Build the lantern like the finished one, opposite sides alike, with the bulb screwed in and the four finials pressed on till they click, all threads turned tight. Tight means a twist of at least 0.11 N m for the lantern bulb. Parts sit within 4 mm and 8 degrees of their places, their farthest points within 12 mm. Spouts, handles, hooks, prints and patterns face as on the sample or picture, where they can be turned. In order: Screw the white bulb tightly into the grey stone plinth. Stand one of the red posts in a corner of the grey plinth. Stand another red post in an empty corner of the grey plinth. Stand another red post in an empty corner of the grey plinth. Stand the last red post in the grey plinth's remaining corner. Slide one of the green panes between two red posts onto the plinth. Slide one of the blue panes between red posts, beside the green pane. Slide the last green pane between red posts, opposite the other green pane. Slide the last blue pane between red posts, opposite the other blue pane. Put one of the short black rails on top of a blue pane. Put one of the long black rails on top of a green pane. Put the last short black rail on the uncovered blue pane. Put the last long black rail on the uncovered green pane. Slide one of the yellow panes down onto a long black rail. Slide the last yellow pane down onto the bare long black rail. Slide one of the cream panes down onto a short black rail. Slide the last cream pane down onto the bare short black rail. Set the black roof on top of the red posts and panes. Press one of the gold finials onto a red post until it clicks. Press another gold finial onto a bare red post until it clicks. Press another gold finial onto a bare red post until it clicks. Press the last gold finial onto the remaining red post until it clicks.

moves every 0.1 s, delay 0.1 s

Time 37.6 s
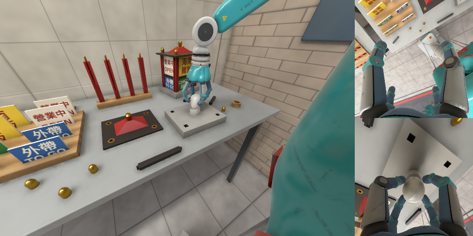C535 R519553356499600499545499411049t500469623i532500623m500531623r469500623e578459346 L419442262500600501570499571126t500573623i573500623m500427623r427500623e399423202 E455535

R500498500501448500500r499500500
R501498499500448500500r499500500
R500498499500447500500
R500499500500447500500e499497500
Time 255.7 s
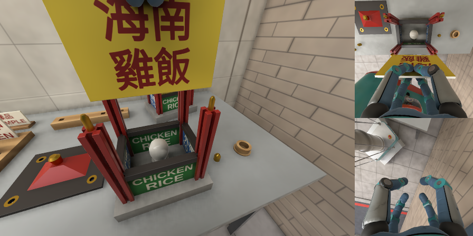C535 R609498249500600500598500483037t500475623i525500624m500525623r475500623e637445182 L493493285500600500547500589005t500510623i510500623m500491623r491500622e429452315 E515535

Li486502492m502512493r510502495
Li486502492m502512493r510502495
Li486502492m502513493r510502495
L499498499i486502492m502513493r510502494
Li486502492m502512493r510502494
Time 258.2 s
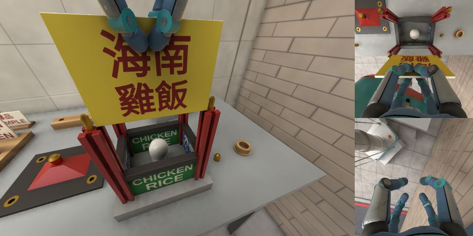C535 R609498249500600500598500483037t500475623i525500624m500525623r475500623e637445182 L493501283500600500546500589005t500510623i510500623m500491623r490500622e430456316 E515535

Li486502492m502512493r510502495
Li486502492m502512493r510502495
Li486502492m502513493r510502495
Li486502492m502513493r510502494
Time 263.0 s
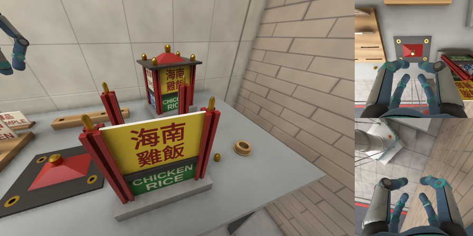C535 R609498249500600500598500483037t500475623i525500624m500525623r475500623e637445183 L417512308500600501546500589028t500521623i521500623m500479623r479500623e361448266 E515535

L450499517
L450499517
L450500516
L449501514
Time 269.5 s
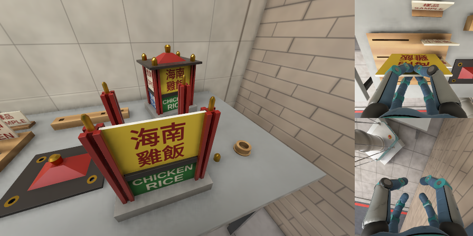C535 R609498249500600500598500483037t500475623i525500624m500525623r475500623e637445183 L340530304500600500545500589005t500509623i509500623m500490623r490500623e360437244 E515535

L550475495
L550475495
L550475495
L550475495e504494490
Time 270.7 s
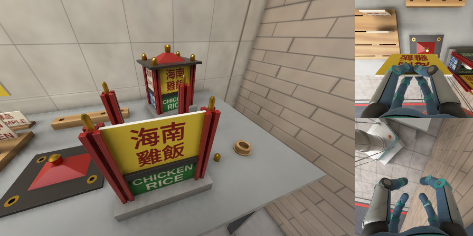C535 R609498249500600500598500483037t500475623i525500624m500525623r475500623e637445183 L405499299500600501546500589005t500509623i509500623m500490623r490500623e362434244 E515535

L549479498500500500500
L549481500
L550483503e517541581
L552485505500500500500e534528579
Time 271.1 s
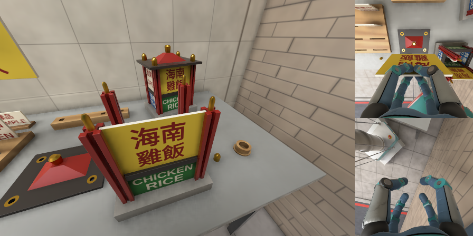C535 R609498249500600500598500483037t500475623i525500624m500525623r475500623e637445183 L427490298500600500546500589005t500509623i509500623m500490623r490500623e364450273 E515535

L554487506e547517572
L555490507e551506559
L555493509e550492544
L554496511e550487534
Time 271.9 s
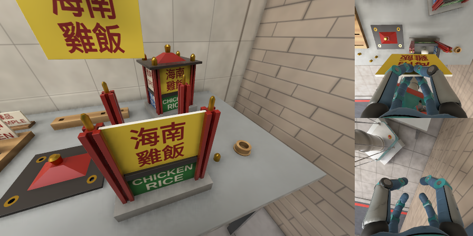C535 R609498249500600500598500483037t500475623i525500624m500525623r475500623e637445182 L474486307500600500546501589005t500509623i509500623m500490623r490500623e406449310 E515535

L531513507m499514492e528506510
L516514503i489501493m499514492e514506505
L505509501m499514492e504505502
Lm499514492
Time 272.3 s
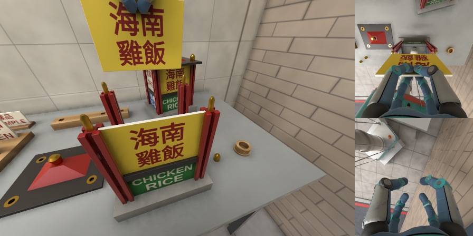C535 R609498249500600500598500483037t500475623i525500624m500525623r475500623e637445182 L485492310500600500546500589005t500509623i509500623m500490623r490500623e414450313 E515535

Lm499513492
Lm499513492
Lm499513493
Li489501494m499513493
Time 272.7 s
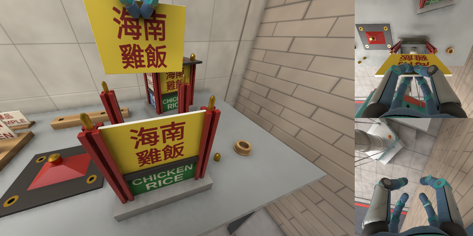C535 R609497249500600500598500483037t500475623i525500624m500525623r475500623e637445182 L486492311500600500546500589005t500509623i509500622m500490623r490500623e414451313 E515535

Li489501494m499513493
L499498498i489501494m498513493
Li489501494m498513493
Li489501494m498513493
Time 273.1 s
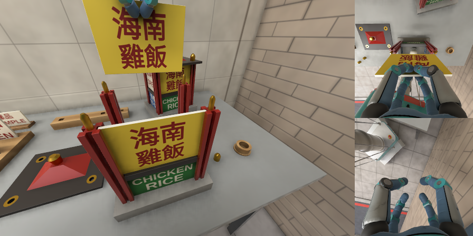C535 R609497249500600500598500483037t500475623i525500624m500525623r475500623e637445182 L485492310500600500546500589005t500509623i510500622m500490623r490500623e414451313 E515535

Li489501494m498513493r514501492
Li489501494m498513493r514501492
L499499500i489501494m498513493r514501492
L499501500500500499500i489501494m498513493r514501492
L499503500500500498500i489501494m498513493r514501492
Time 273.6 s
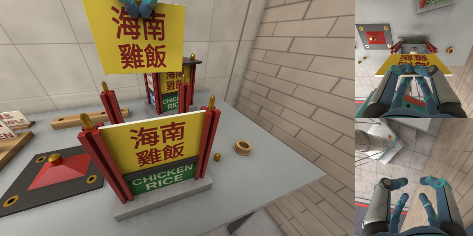C535 R609497249500600500598500483037t500475623i525500624m500525623r475500623e637445182 L485492310500600500546500589005t500509623i510500622m500490623r490500623e414451313 E515535

L498503500500499498500i489501494m498513493r514501492
L498503500i489501494m498513493r514501492
L499503499500499499500i489501494m498513493r514501492
L499504499i489501494m498513493r514501492
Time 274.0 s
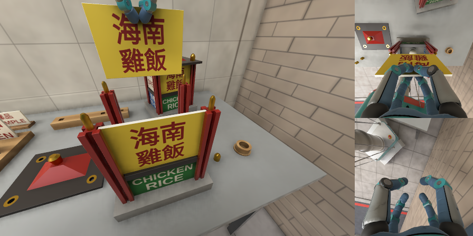C535 R609497249500600500598500483037t500475623i525500624m500525623r475500623e637445182 L485494311502600500545499589005t500509623i510500622m500490623r490500623e412452313 E515535

L499504499500500499500i489501494m498513493r514501492
L500504500i489501494m498513493r514501492
L500504500i489501494m498513493r514501492
L500504499i489501494m498513493r514501492
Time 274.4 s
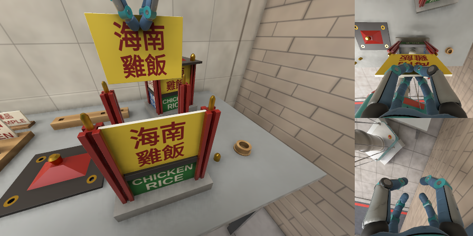C535 R609497249500600500598500483037t500475623i525500624m500525623r475500623e637445182 L485497311504600500545498589005t500509623i510500622m500490623r490500623e411454313 E515535

L500504499i489501494m498513493r514501492
L500504499i489501494m498513493r514501492
L500504499i489501494m498513493r514501492
L500504499i489501494m498513493r514501492
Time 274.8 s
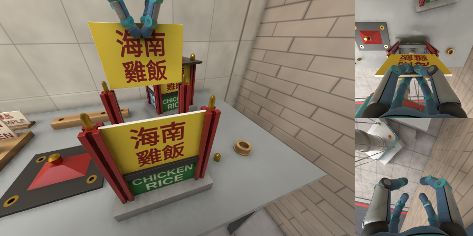C535 R609497249500600500598500483037t500475623i525500624m500525623r475500623e637445182 L485499311504600500545499589005t500509623i510500622m500490623r490500623e411455313 E515535

L500504499i489501494m498513493r514501492
L499503499i489501494m498513493r514501492
Li489501494m498513493r514501492
Li489501494m498513493r514501492
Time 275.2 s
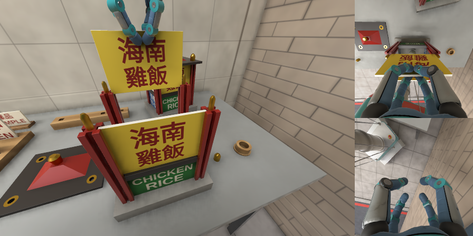C535 R609497249500600500598500483037t500475623i525500624m500525623r475500623e637445182 L485501311504600500545499589005t500509623i510500622m500490623r490500623e411456313 E515535

Li489501494m498513493r514501492
Li489501494m498513493r514501492
L500502499i489501494m498513493r514501491
L500508499i489501494m498513493r514501491
L500516499i489501494m498513493r514501492
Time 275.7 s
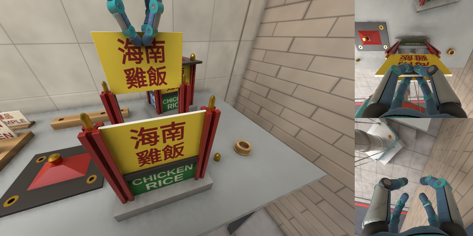C535 R609497249500600500598500483037t500475623i525500624m500525623r475500623e637445182 L484502310503600500545498589005t500509623i510500622m500490623r490500623e411457313 E515535

L500524499i489501494m498513493r514501492
L500530499i489501494m498513493r514501492
L500531499i489501494m498513493r514501492
L500528499i489501494m498513493r514501492
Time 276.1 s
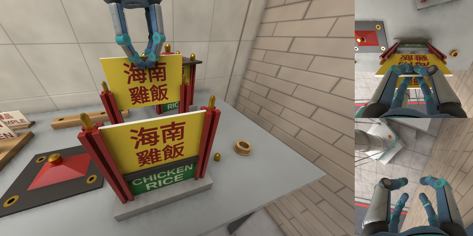C535 R609497249500600500598500483037t500475623i525500624m500525623r475500623e637445182 L485512311503600500545498590005t500509623i510500622m500490623r490500623e411462314 E515535

L501521499i489501494m498513493r514501492
L500516499i489501494m498513493r514501492
L500512499i489501494m498513493r514501492
L500508499i489501494m498513493r514501492
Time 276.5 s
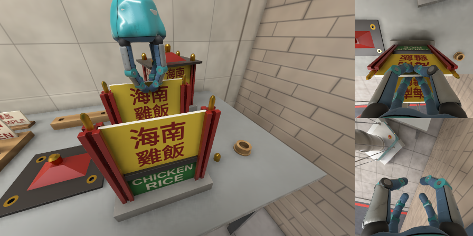C535 R609497249500600500598500483037t500475623i525500624m500525623r475500623e637445182 L485523310503600500545498589005t500509623i510500622m500490623r490500623e411469314 E515535

Li489501494m498513493r514501492
L500499499i489501494m498513493r514501492
Li489501495m498513493r514501492
Li489501495m498513493r514501492
Lt500495497i494501497m499507496r508501496
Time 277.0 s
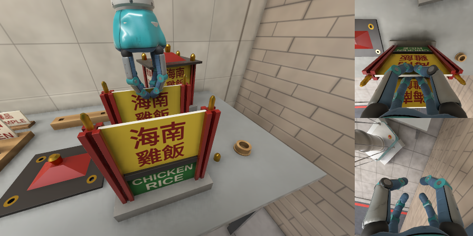C535 R609497249500600500598500483037t500475623i525500624m500525623r475500623e637445182 L485525310503600500545498589007t500510623i511500623m500489624r489500623e411469314 E515535

Lt500499500i499500500m500501500r501500500
Lt500501500i501500500m500499500r499500500
Lt500503500i503500500m500498500r498500500
Lt500504499i504500499m500497499r497500499
Lt500508499i507500499m500493499r493500499
Lt500507500i508500500m500492500r492500500
Li505500500m500495500r495500500
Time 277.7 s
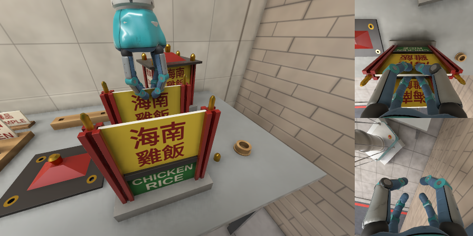C535 R609497249500600500598500483037t500475623i525500624m500525623r475500623e637445182 L485525310503600500545498589017t500516623i515500622m500485623r485500622e411469314 E515535

hold
hold
L500495500
L499488500
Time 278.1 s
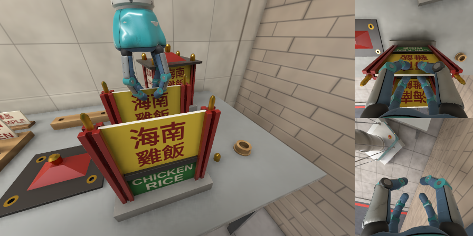C535 R609497249500600500598500483037t500475623i525500624m500525623r475500623e637445182 L485525310503600500545498589024t500519623i519500623m500482623r481500623e411469314 E515535

L495478501t500501500i502500500m500498500r498500500
L488468504
L476468509500501500500t500501500
L462480514t500501500
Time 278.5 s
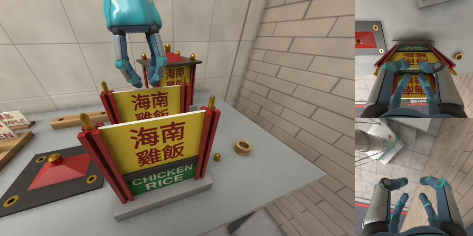C535 R609497249500600500598500483037t500475623i525500624m500525623r475500623e637445182 L482516311503600500545498589026t500520623i520500623m500480623r480500623e408465313 E515535

L452492517
L449498518e456494476
L449500516e458493473
L448501513500500501500e459493470
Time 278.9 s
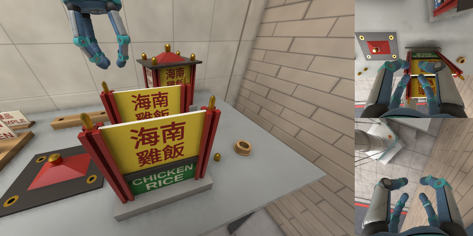C535 R609497249500600500598500483037t500475623i525500624m500525623r475500623e637445182 L461511319503600500545498589028t500521623i521500623m500480623r479500623e386460302 E515535

L447503510
L447505507
L447506505
L447507502
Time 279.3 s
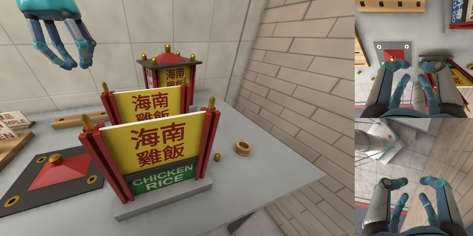C535 R609498249500600500598500483037t500475623i525500624m500525623r475500623e637445182 L437514323503600500545499589028t500521623i521500623m500480623r479500623e371457287 E515535

L447508500
L447508498
L447509497
L447509497
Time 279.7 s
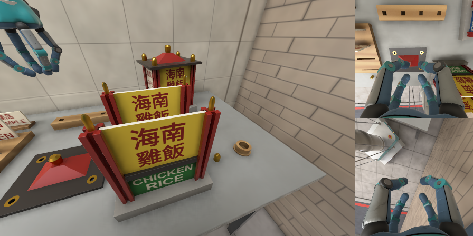C535 R609498249500600500598500483037t500475623i525500624m500525623r475500623e637445183 L414518323502600500546499589028t500521623i521500623m500480623r479500623e362452271 E515535

L447509497500500501500
L447509497
L447510497
L447509497
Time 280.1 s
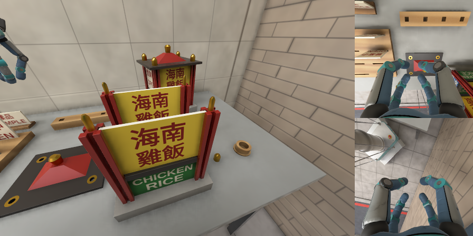C535 R609498249500600500598500483037t500475623i525500624m500525623r475500623e637445183 L394522322501600500546500589028t500521623i521500623m500480623r479500623e359448261 E515535

L447509497
L447509496
L448510496501500501500
L451509497
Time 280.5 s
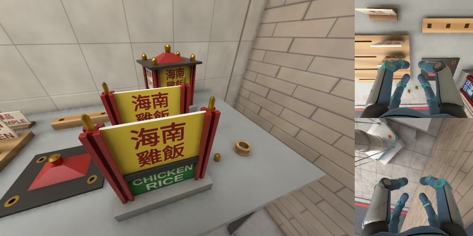C535 R609498249500600500598500483037t500475623i525500624m500525623r475500623e637445183 L367527320501600500546500589028t500521623i521500623m500480623r479500623e359444254 E515535

L458508498
L470506499
L482504499
L493501499
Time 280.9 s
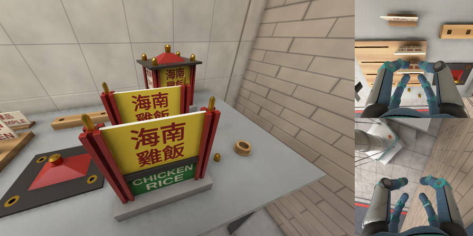C535 R609498249500600500598500483037t500475623i525500624m500525623r475500623e637445182 L351530319500600500546500589028t500521623i521500623m500480623r479500623e359444254 E515535

hold
hold
hold
hold
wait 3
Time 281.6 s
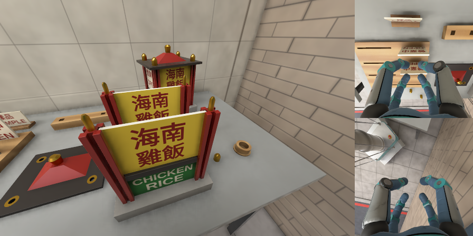C535 R609498249500600500598500483037t500475623i525500624m500525623r475500623e637445183 L351531319500600500546500589028t500521623i521500623m500480623r479500623e359444254 E515535

L500506501500499500500
L500515501
L499526501
L498534501500499500500
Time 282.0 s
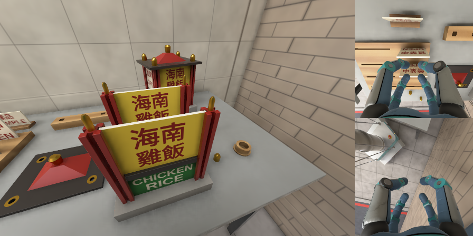C535 R609498249500600500598500483037t500475623i525500624m500525623r475500623e637445183 L350537319500600500545500589028t500521623i521500623m500480623r479500623e358447257 E515535

L499533501
L499528500
L499522500
L500517500
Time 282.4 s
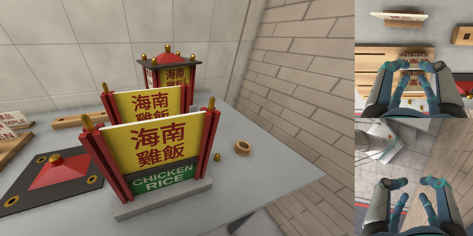C535 R609498249500600500598500483037t500475623i525500624m500525623r475500623e637445182 L350550320500600500545500590028t500521623i521500623m500480623r479500623e358453262 E515535

L500509500
hold
hold
Lt500496500i497500500m500504500r503500500
Lt500495500i496500500r504500500
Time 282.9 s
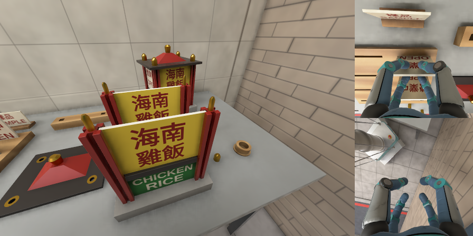C535 R609498249500600500598500483037t500475623i525500624m500525623r475500623e637445183 L350553320500600500545500590027t500520623i520500623m500480623r480500623e358455263 E515535

Lt500495500m500504500
Lt500495500i496500500m500505500r504500500
Lt500495500i496500500m500505500r504500500
Lt500495500i496500500m500505500r504500500
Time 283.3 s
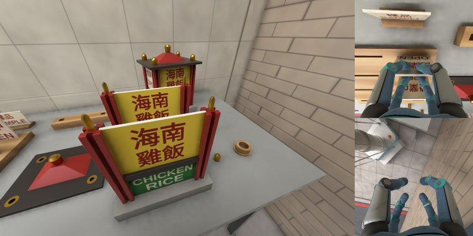C535 R609498249500600500598500483037t500475623i525500624m500525623r475500623e637445183 L350553320500600500545500590015t500513623i516500623m500485623r484500623e358455263 E515535

Lt500495500i496500500m500505500r504500500
Lt500495500i496500500m500505500r504500500
Lt500499500i496500500m500501500r505500500
Lt500500499i495500500r501500500
Li495500500m500500499
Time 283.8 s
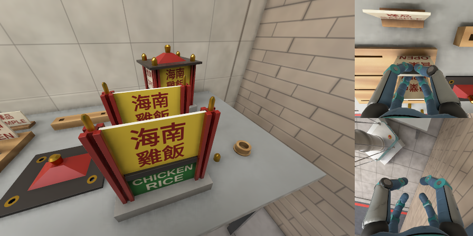C535 R609498249500600500598500483037t500475623i525500624m500525623r475500623e637445183 L350553320500600500545500590010t500511623i511500624m500488624r487500624e358455263 E515535

Lt500495498i497500498m500507497r505500498
Lt500491496i493500495m500512494r511500494
Lt500489495i488500492m500516492r515500492
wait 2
L500490500
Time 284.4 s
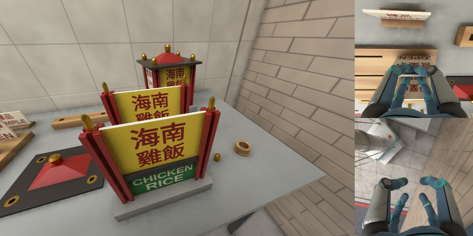C535 R609498249500600500598500483037t500475623i525500624m500525623r475500623e637445183 L350553320500600500545500590005t500509623i509500622m500490623r490500623e358455263 E515535

L503480499
L515472498500501500500
L529469496500503500500
L536471495500509500500
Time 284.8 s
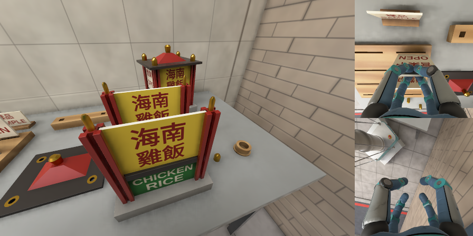C535 R609498249500600500598500483037t500475623i525500624m500525623r475500623e637445183 L356543319500600500546500589005t500509623i509500622m500490623r489500623e358449259 E515535

L538474495500515500500
L542474495500517500500
L547473494500517500500e500496493
L549472494500516500500
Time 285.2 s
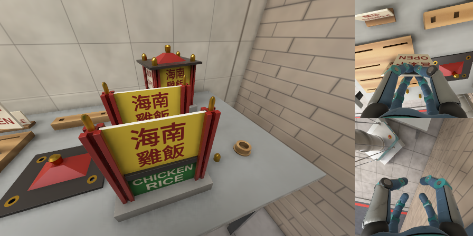C535 R609498249500600500598500483037t500475623i525500624m500525623r475500623e637445183 L375532317499600500566500576005t500509623i509500622m500490623r489500623e359445255 E515535

L549472494500515499500
L548473493499515500500
L549472494499515500500
L549472494500515499500
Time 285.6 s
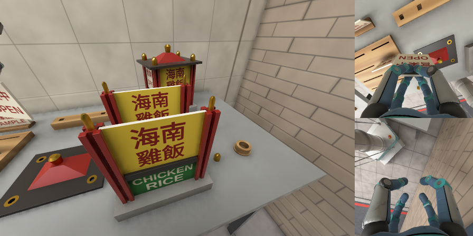C535 R609497249500600500598500483037t500475623i525500624m500525623r475500623e637445183 L396520315499600500581500559005t500509623i509500622m500490623r489500623e359445257 E515535

L548472494500515499500
L548472493500515500500
L548473494500515500500
L548473494500515500500
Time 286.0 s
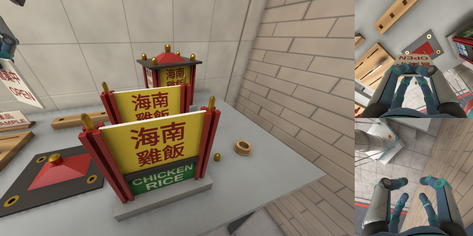C535 R609497249500600500598500483037t500475623i525500624m500525623r475500623e637445183 L418508313500600501592500539005t500509623i509500622m500490623r489500623e361448267 E515535

L548473494499515500500
L549472494499515500500e524505544
L549473495500515500500e530501544
L549475495500517500500
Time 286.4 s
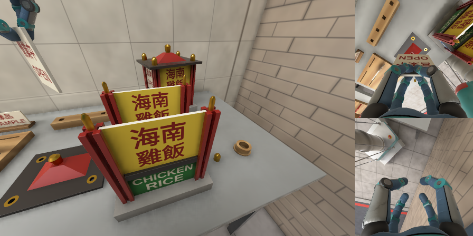C535 R609497249500600500598500483037t500475623i525500624m500525623r475500623e637445182 L439497310500600500598500517005t500509623i509500622m500490623r489500623e372451286 E515535

L548478494500518500500
L548480494500517500500
L549482494500514499500
L552485494500512499500
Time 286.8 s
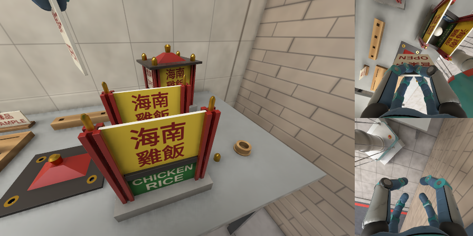C535 R609498249500600500598500483037t500475623i525500624m500525623r475500623e637445182 L461488308500600500600500493005t500509623i509500622m500490623r489500623e390450303 E515535

L554488494500512500500e554494526
L554492493500513500500e556492520
L555495493500514499500
L553498493500516499500
